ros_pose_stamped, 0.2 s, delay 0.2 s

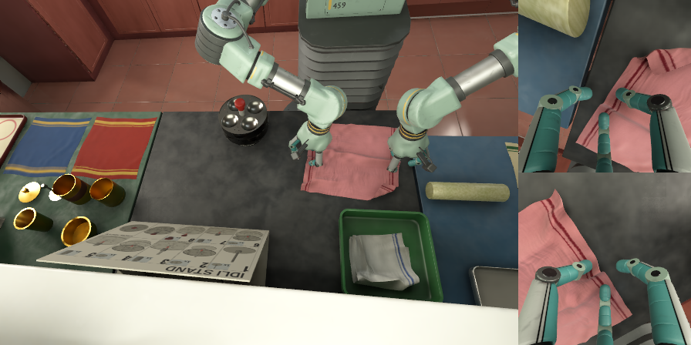R 471 -119 17, -1 -14 -99, -91 -42 7, 42, tips 0 -29 146, 25 14 147, -25 15 146. L 491 147 17, 2 14 -99, 78 -62 -7, 42, tips 0 28 146, 25 -15 146, -26 -16 146. Base. Camera 894 -147 751, -43 -14 -89, -9 99 -12
right_pose: {position: {x: 0.4712, y: -0.1191, z: 0.0168}, orientation: {x: 0.841, y: -0.537, z: 0.030, w: 0.061}}
right_gripper: {position: 0.0420}
right_thumb: {thumb_x: 0.0000, thumb_y: -0.0294, thumb_z: 0.1462}
right_index: {index_x: 0.0246, index_y: 0.0139, index_z: 0.1465}
right_middle: {middle_x: -0.0251, middle_y: 0.0152, middle_z: 0.1461}
left_pose: {position: {x: 0.4912, y: 0.1475, z: 0.0169}, orientation: {x: -0.898, y: -0.433, z: -0.042, w: 0.058}}
left_gripper: {position: 0.0423}
left_thumb: {thumb_x: 0.0000, thumb_y: 0.0275, thumb_z: 0.1463}
left_index: {index_x: 0.0253, index_y: -0.0149, index_z: 0.1464}
left_middle: {middle_x: -0.0258, middle_y: -0.0163, middle_z: 0.1462}
base: {forward: 0.0000, left: 0.0000, turn_left: 0.000}

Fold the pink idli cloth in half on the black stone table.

right_pose: {position: {x: 0.4713, y: -0.1140, z: 0.0145}, orientation: {x: 0.841, y: -0.537, z: 0.030, w: 0.063}}
right_gripper: {position: 0.0286}
right_thumb: {thumb_x: 0.0000, thumb_y: -0.0225, thumb_z: 0.1463}
right_index: {index_x: 0.0177, index_y: 0.0103, index_z: 0.1464}
right_middle: {middle_x: -0.0194, middle_y: 0.0109, middle_z: 0.1463}
left_pose: {position: {x: 0.4912, y: 0.1432, z: 0.0142}, orientation: {x: -0.898, y: -0.433, z: -0.043, w: 0.059}}
left_gripper: {position: 0.0301}
left_thumb: {thumb_x: 0.0000, thumb_y: 0.0209, thumb_z: 0.1461}
left_index: {index_x: 0.0189, index_y: -0.0106, index_z: 0.1464}
left_middle: {middle_x: -0.0219, middle_y: -0.0126, middle_z: 0.1461}
base: {forward: 0.0000, left: -0.0002, turn_left: 0.000}
